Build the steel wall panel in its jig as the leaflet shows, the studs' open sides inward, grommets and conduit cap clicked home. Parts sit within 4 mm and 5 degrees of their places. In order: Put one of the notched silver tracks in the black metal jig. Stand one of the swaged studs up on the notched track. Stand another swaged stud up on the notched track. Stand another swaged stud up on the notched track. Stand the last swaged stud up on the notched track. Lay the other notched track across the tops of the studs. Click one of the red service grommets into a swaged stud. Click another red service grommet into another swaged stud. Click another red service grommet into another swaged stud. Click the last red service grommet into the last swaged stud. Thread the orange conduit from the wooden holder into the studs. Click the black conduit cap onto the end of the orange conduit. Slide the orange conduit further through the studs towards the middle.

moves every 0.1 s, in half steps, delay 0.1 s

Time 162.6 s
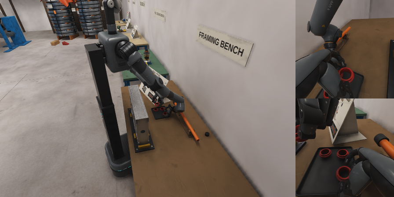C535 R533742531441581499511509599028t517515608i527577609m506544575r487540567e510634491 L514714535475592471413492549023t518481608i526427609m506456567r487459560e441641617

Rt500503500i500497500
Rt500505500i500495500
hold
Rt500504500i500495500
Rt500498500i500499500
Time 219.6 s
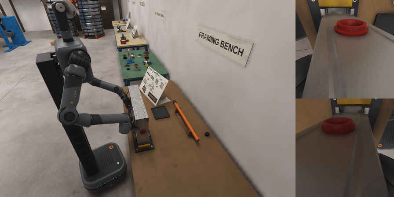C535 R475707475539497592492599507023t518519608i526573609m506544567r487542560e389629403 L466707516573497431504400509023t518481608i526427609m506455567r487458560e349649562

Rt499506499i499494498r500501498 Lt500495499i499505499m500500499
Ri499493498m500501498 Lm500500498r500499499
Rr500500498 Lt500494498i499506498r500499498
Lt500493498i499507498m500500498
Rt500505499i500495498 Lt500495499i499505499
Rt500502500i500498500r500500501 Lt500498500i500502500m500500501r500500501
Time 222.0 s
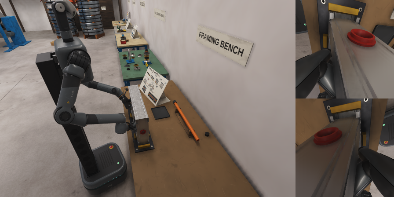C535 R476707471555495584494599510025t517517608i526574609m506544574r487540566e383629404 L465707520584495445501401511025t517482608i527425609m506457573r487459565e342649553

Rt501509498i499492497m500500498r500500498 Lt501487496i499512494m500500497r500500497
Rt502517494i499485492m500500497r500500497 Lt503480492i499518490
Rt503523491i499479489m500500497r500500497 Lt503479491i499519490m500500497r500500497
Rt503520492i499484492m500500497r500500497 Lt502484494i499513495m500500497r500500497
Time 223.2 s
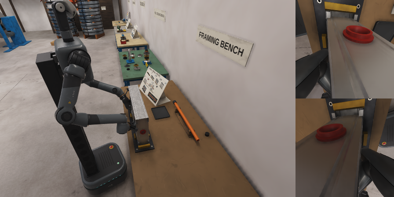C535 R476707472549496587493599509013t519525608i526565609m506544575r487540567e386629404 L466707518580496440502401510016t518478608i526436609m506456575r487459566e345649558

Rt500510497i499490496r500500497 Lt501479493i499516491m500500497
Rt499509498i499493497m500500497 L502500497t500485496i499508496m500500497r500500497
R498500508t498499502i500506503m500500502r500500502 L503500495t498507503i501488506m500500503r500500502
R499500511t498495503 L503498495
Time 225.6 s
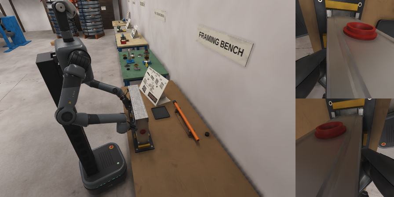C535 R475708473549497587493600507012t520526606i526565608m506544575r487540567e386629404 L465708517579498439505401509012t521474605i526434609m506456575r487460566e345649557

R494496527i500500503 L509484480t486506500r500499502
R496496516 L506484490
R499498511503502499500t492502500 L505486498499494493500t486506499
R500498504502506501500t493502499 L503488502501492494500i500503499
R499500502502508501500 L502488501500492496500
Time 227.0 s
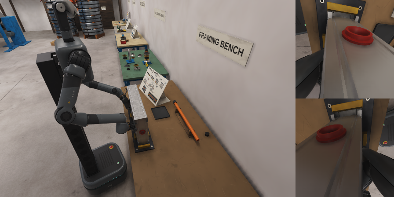C535 R476707472553496585493599509010t516528606i526565609m506544575r487540567e384629404 L466707519583496444502401510010t512472604i526435609m506456575r487460567e343649554

R466500491 L462500495t504498501
R463500489500502500500t500494501i500506500 L463500493t504500502i501494500
R462500490r500499500 L463500493500498500500t503499502
R460498489500502500500 L459500496e462492499
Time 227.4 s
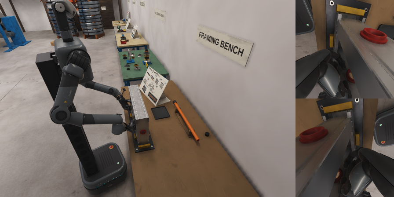C535 R469707470554496584493599510012t518526607i526566609m506544575r487541567e379627404 L458706518583495444501401511017t516478607i526434609m506456575r487460567e336648553

R458498486t500498500 L455500495
R466498488 L463500496
R483500493 L482500499
hold
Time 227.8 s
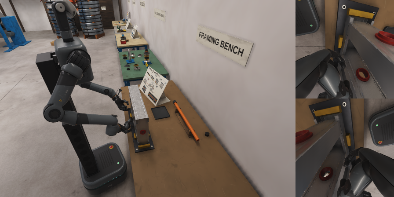C535 R460707467555496584493599509019t517522608i526571609m506544575r487540567e372623404 L450706517583495445501401510019t518479608i526429609m506456575r487460567e328646552

hold
hold
L498500499
hold
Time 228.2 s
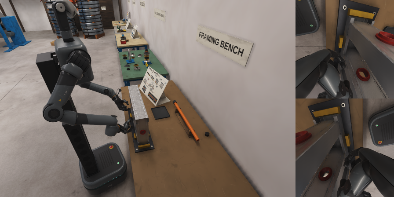C535 R460707467555496584493599510019t517522608i526571609m506544575r487540567e372623404 L450706517583495445501401511019t518479608i526429609m506456575r487460567e328646553

R497498501
hold
hold
R493494476 L486486508509504500500
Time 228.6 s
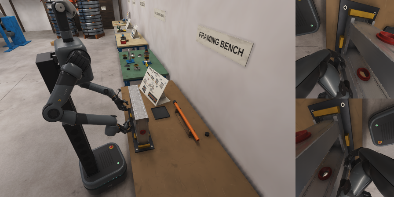C535 R460707467555496584493599510019t517522608i526571609m506544575r487540567e371623404 L449706517583495445501401511019t518479608i526429609m506456575r487460567e328646553

R486488447499498502500 L470472518516508500500
R491480422 L463458521523512499500
R503476408496496503500 L467448523530514500500
R518476402495496504500 L472446526531514501500
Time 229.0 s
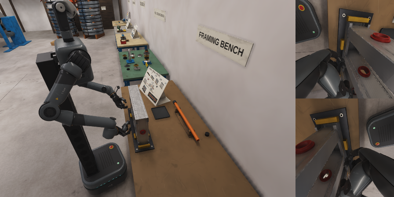C535 R458705457554497584492599509019t517521608i526571609m506544575r487540567e369619402 L444701520580501440501400500019t518479608i526429609m506456575r487460567e321644553

R530480405495496504500 L479446530531514501500e471484518
R543484410496496503500 L483448534532512500500e478486524
R553486417496494503500 L484450537532512500500e481488522
R567484429495496504500 L488450539530512499500
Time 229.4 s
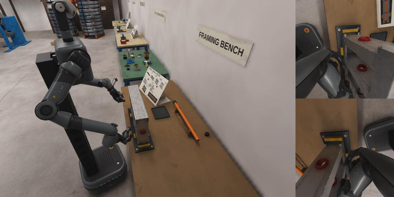C535 R464700436552501586489599505019t517521608i526571609m506544575r487540567e373614396 L438690526574517435501403475019t518479608i526429609m506456575r487460567e315640556

R579484443495496502500 L491452541530512499500
R590482465494496499500 L495456545532510500500
R597478490 L499456547532510500500
R596472512497498498500 L504458550532510500500
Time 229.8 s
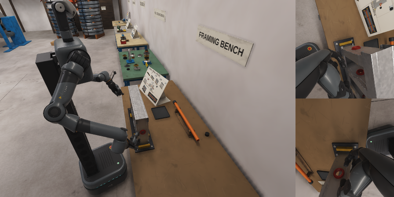C535 R480697424548505587488599501019t517521608i526571609m506544575r487540567e386616392 L436680535568533435498412453019t518479608i526429609m506456575r487460567e313639561

R590468527497498496500 L508458555532512500500e518498546
R583466539498500495500 L516458554530514499500e527498554
R580464546499500493500 L523458554530514500500e534500553
R578460553499500493500 L534454551530516500500
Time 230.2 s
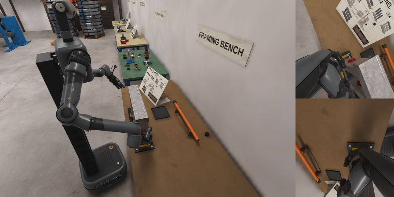C535 R500691429547505588490600500019t517521608i526571609m506544575r487540567e400618392 L437672547562548439492426434019t518479608i526429609m506456575r487460567e316638570

R575460555498500495500e555496501 L542450539527520501500
R573458559500500496500 L549444523524524502500
R570458559500500496500 L552438508521526503500
R567456560 L552434492520526504500
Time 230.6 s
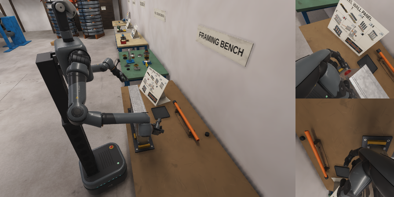C535 R517682441547503588495600500019t517521608i526571609m506544575r487540567e412618393 L446661555553561441482441422019t518479608i526429609m506456575r487460567e329639582

R563456560499500497500 L548432479520526504500e604494539
R553462550499500497500 L537442475520520502500
R539470537499500497500 L526456478518514501500
R521482521 L512476486509508500500
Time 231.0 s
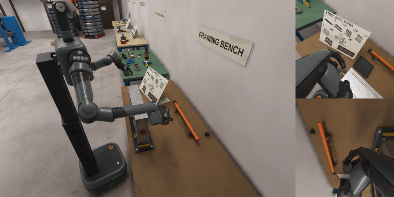C535 R531673453547502588497600500019t517521608i526571609m506544575r487540567e423618395 L455648552541571443469452418019t518479608i526429609m506456575r487460567e350638590

hold
L497498501500500500500
hold
hold
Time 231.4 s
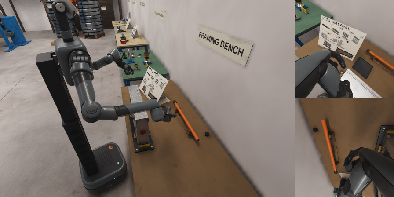C535 R533671456547502588498600499019t517521608i526571609m506544575r487540567e426618396 L457645551539574445466456417019t518479608i526429609m506456575r487460567e355638590

hold
hold
R500500500
R500500500
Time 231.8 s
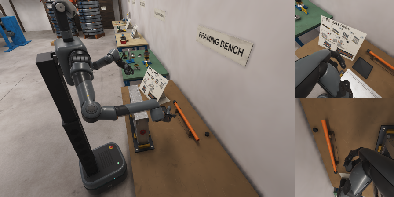C535 R533671456547502588498600499019t517521608i526571609m506544575r487540567e426618396 L457645551539574445466456417019t518479608i526429609m506456575r487460567e355638590

hold
hold
R502500501 B500500499
B500500489
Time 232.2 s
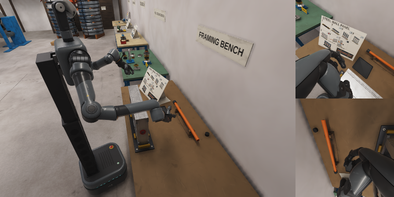C535 R533671456547502588498600499019t517521608i526571609m506544575r487540567e426618396 L457645551539574445466456417019t518479608i526429609m506456575r487460567e355638590

R500500500 B500500472
R497500496 L501500498 B500500453
B500500443
R499500493 L501498494 B500500443
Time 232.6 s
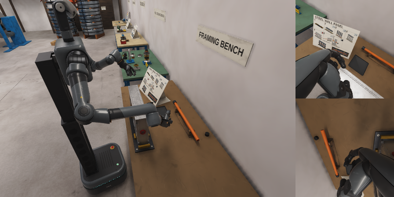C535 R529671440555502583498600499019t517521608i526571609m506544575r487540567e419618392 L462645542534574441458456421019t518479608i526429609m506456575r487460567e362638591

B500500452
L499500502 B500500467
R501498507 B501500486
R501498510 L498502508 B506500499
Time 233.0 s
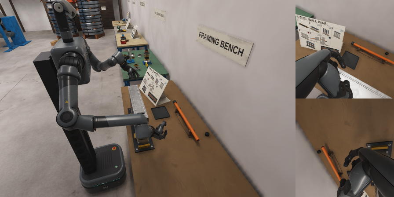C535 R521671418565502576498600500019t517521608i526571609m506544575r487540567e403618385 L468645527526574438448456426019t518479608i526429609m506456575r487460567e377638589

B517500503
L505502503 B530500502
B541500501
R512508500 L513504501 B550500501
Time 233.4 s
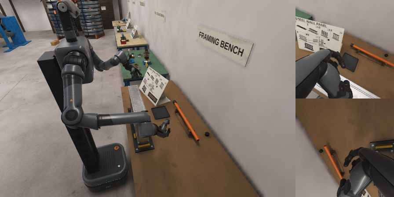C535 R529670421565501576498600500019t517521608i526571609m506544575r487540567e410618386 L475644531526574438448456426019t518479608i526429609m506456575r487460567e383638591

B557500500
B562500500
B564500500
B564500500
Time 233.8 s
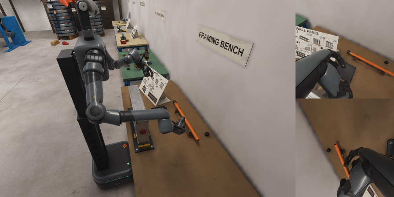C535 R554671428565502576498600500019t517521608i526571609m506544575r487540567e433618393 L501645538526574438449456426019t518479608i526429609m506456575r487460567e406638598

B560500499
B555500499
B547500499
B537500500
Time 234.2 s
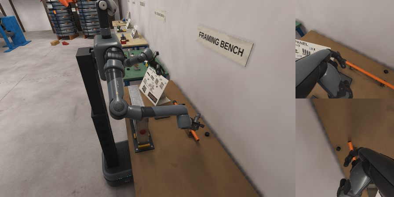C535 R579671435565502576497600500019t517521608i526571609m506544575r487540567e458618400 L526645545526574438449456427019t518479608i526429609m506456575r487460567e432638605

B525500500
B513500500
hold
hold
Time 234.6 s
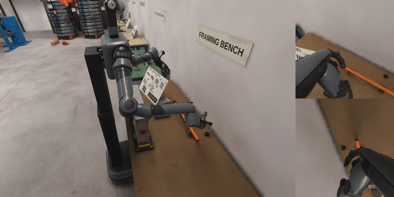C535 R589671438565502576497600500019t517521608i526571609m506544575r487540567e469618403 L535645548526574438449456427019t518479608i526429609m506456575r487460567e443638608

hold
hold
hold
hold
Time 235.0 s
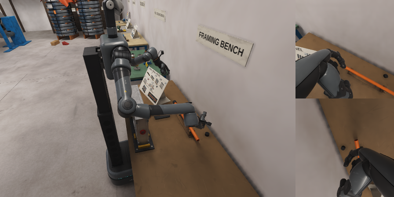C535 R587671437565502576498600500019t517521608i526571609m506544575r487540567e469618403 L534645547526574438448456427019t518479608i526429609m506456575r487460567e443638608

hold
hold
hold
R500508500e500508500 L500508500e500508500
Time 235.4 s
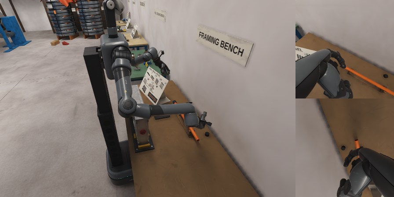C535 R587671437565502576498600500019t517521608i526571609m506544575r487540567e469618403 L534645547526574438448456427019t518479608i526429609m506456575r487460567e443638608

R502522501e500522500 L502522501e500522500
R502534501e500536500 L502536501e500536500
R500544500e500542500 L500544500e498542499
R500552500e503546504 L498552499e494544499
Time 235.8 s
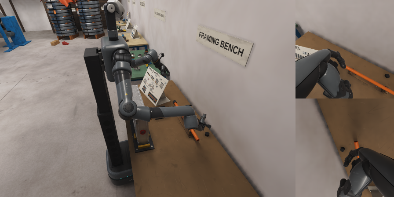C535 R588677438565502576498600500019t517521608i526571609m506544575r487540567e469622403 L534651547526574438448456427019t518479608i526429609m506456575r487460567e443642608

R498548499e501546503 L498548499e496542500
R500542500e500542500 L500542500e499540502
R500540500e500540500 L502540501e502540501
R500540500e500540500 L501540503e500540500
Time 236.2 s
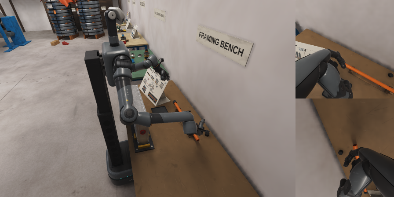C535 R587687438565502576498600500019t517521608i526571609m506544575r487540567e469632404 L534661547526574438448456427019t518479608i526429609m506456575r487460567e442651608

R500540500e500540500 L500538500e500540500
R500538500e500540500 L498538499e500540500
R500540500e500540500 L500540500e500542500
R500540500e500540500 L500540500e500542500
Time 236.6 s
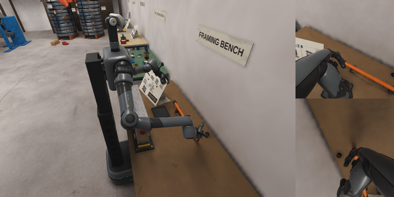C535 R587696437565502576498600500019t517521608i526571609m506544575r487540567e470641404 L534670547526574438448456427019t518479608i526429609m506456575r487460567e442660608

R500540500e500540500 L500542500e500542500
R500538500e498540499 L500540500e500540500
R500532500e497536496 L499532502e504540500
R500518500e498526495 L500518500e507530499
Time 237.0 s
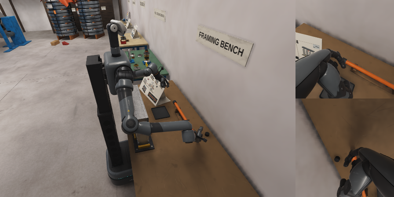C535 R587704437565502576498600500019t517521608i526571609m506544575r487540567e470650404 L534679547526574438448456427019t518479608i526429609m506456575r487460567e442669608

L500506500
hold
hold
hold
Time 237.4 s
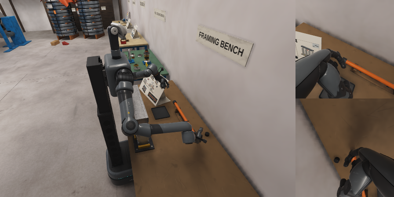C535 R588706437565502576498600500019t517521608i526571609m506544575r487540567e469653403 L534680547526574438448456427019t518479608i526429609m506456575r487460567e443673608

hold
Li500499501
Lt499504506i500494508m500499508r500500503
Lt499514514i501482515m500490529r501502518
Lt499527514i502471513m500463545r499481545
Lt500528508i502476506m500440539r496448551
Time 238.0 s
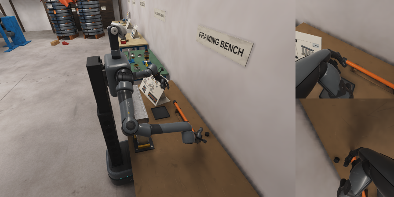C535 R588706437565502576498600500019t517521608i526571609m506544575r487540567e469653403 L534680547526574438448456427036t517487618i527415622m506453595r487462579e443673608

Li501488500m500455521r495434533
Lt501509499i501495499m500473503
Lt500504499i500497499m500488499r498478498
Lr499493498
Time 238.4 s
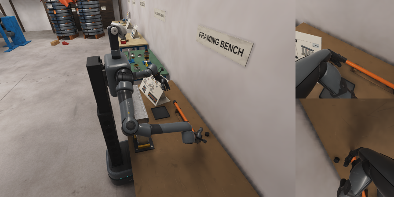C535 R588706437565502576498600500019t517521608i526571609m506544575r487540567e469653403 L534680547526574438448456427096t517512622i529396624m506399625r482398622e443673608

Ri500501501
Rt500496506i500506508m500500508
Rt500485514i501518515m500509529 Lr500499500
Rt500473514i502529513m500535545
